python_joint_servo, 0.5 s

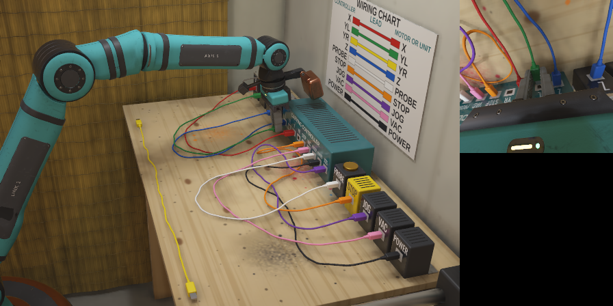R joints -18 25 74 -2 73 13, 898 268 889, 14 1 -99, -10 99 0, 16. Camera 517 -1138 1587, 15 87 -48, 99 -17 0
arm.servo_j([-0.318, 0.444, 1.285, -0.034, 1.275, 0.224])
arm.gripper.move(0.016)

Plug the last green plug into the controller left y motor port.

arm.servo_j([-0.315, 0.468, 1.247, -0.033, 1.288, 0.221])
arm.gripper.move(0.000)
